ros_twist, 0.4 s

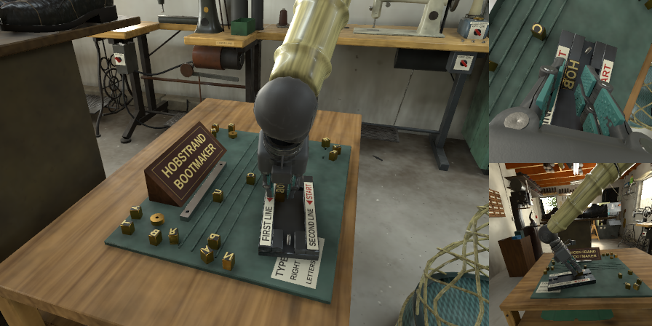R 655 174 63, 6 -50 -86, -99 -13 0, 27. Base. Camera 585 729 432, 22 -84 -50, -97 -25 0

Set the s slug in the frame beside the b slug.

twist: {linear: {x: 0.000, y: 0.000, z: 0.010}, angular: {x: 0.00, y: 0.00, z: 0.00}}
gripper: {position: 0.026}
cmd_vel: {linear: {x: 0.000, y: 0.000}, angular: {z: 0.000}}
